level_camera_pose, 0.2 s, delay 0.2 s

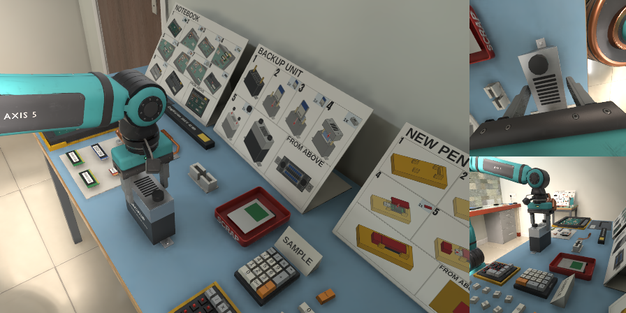R -149 545 545, 0 100 0, -78 0 -62, 72. Camera 651, 5 63 78, 100 -8 0
R463636386500600500422500438072

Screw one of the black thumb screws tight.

R462627388500600500435500424061
